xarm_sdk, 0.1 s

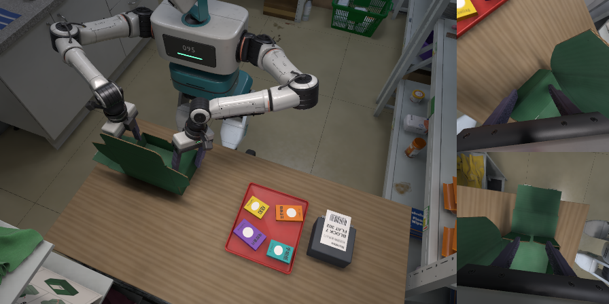R 478 -98 84, 2 0 -100, -100 1 -2, 69. L 489 125 78, 27 -17 -95, 78 -53 32, 84. Base. Camera 933 464 1004, -50 -20 -84, -36 93 -1
right.set_servo_cartesian([478.1, -98.0, 84.1, -179.0, 0.2, -90.7])
right.set_gripper_position(457)
left.set_servo_cartesian([488.5, 125.2, 78.2, 161.1, -0.5, 56.2])
left.set_gripper_position(555)
base.move(0.0, 0.0, 0.0)

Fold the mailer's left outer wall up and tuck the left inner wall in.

right.set_servo_cartesian([479.7, -100.3, 65.0, -180.0, -0.1, -90.9])
right.set_gripper_position(467)
left.set_servo_cartesian([489.8, 123.7, 64.5, 166.7, -0.2, 56.4])
